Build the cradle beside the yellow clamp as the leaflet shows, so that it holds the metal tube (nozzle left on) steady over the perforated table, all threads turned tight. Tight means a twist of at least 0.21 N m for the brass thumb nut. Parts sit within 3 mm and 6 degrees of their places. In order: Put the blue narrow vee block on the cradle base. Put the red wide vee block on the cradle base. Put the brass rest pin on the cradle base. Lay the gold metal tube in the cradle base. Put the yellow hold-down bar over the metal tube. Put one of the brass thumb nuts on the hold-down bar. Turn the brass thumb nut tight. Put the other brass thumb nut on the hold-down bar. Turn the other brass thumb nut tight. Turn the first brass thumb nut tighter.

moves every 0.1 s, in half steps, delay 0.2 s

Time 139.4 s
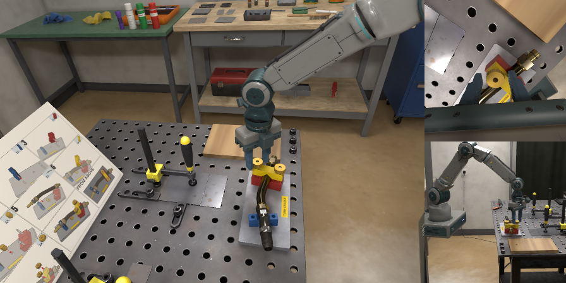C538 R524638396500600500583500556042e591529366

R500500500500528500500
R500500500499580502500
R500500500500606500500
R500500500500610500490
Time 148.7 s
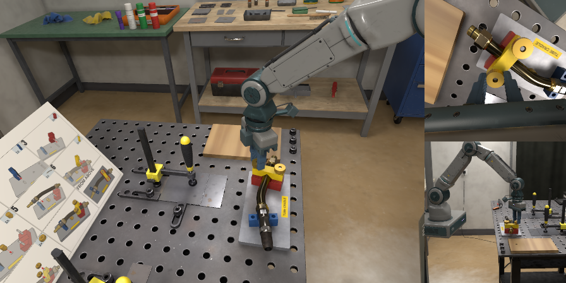C538 R524638396500600500526500404027e583528354

R500498500498610499500
R500498500497610501500
R500498500499608502500
R500498500499608502500
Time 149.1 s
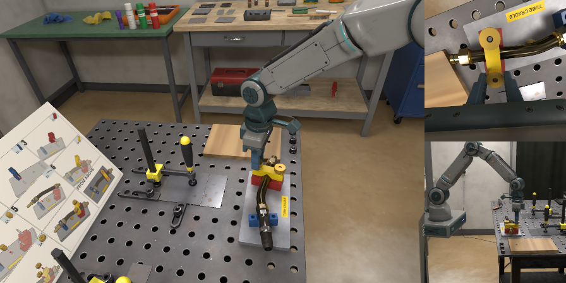C538 R524638396501600500450500413027e579528349

R500498500499610502500e479510469
R500498500499610502500
R500498500497608501500
R500498500497608501500
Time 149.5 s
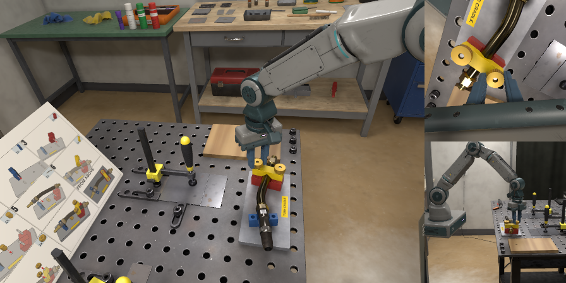C538 R524638396500600500403500474027e575530343

R500498500500610500500
R502498501500610500500
R502498501500610500500
R502498501500608500500
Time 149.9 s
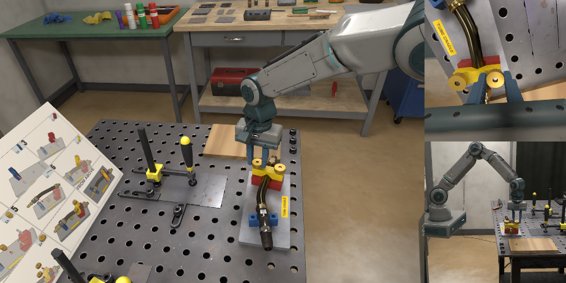C538 R524638396500600500414500550027e571533337

R502498501498608499500e473522468
R502498501498610499500
R503498499498610499500
R503498499498608499500
